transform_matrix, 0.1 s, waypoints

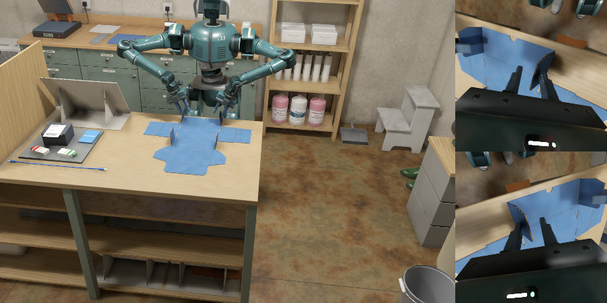R 367 -111 68, 0 43 -90, 1 90 43, 35. L 368 82 70, 0 -42 -91, 0 91 -42, 35. Base. Camera 2370 313 1156, -83 -7 -56, -11 99 3
right matrix: -1.000 0.012 -0.001 0.367 0.010 0.905 0.426 -0.111 0.006 0.426 -0.905 0.068; gripper: 0.035
left matrix: -1.000 0.004 -0.003 0.368 0.005 0.906 -0.422 0.082 0.001 -0.422 -0.906 0.070; gripper: 0.035
base: 0.000 0.000 0.000

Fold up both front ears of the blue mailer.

right matrix: -1.000 0.012 -0.001 0.367 0.010 0.905 0.426 -0.089 0.006 0.426 -0.905 0.056
left matrix: -1.000 0.004 -0.004 0.368 0.005 0.905 -0.426 0.059 0.002 -0.426 -0.905 0.057
